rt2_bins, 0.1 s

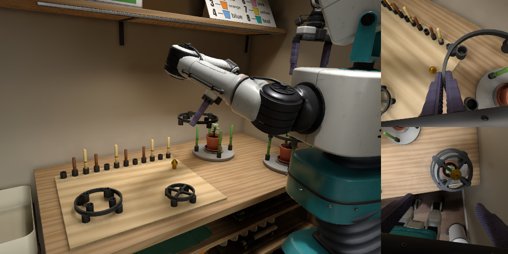R 440 -160 432, 0 0 -100, 0 -100 0, 128. L 559 264 206, 24 44 -87, 87 -49 -1, 7. Base. Camera -413 571 483, 92 -28 -28, -28 -96 5

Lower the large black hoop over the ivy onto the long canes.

0 128 128 128 128 128 128 0 140 113 127 128 127 115 255 128 128 128
